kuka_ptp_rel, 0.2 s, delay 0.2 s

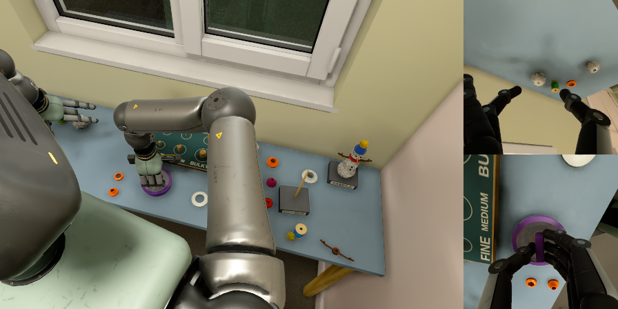R joints 95 -21 -118 79 -61 9 -16, 403 174 45, 1 0 -100, -88 -48 -1, 8, tips 0 -15 144, 23 12 146, 0 11 147, -23 9 146. L joints 114 95 -117 130 -81 -27 72, 407 502 160, 33 25 -91, -63 77 -1, 64, tips 0 41 145, 23 -102 129, 0 -40 146, -23 -102 129. Torso joints 696. Camera 50 -214 874, 54 20 -82, 40 -91 5

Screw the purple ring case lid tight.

R: PTP_REL {A1 -3.87, A2 0.15, A3 2.03, A4 -2.14, A5 -3.13, A6 -3.09, A7 0.66}
R: GRIP(0.0)
L: PTP_REL {A1 0.51, A2 0.05, A3 -0.97, A4 -0.34, A5 0.53, A6 -0.21, A7 -0.45}
L: GRIP(64.5)
SET_torso({t1 1.8})
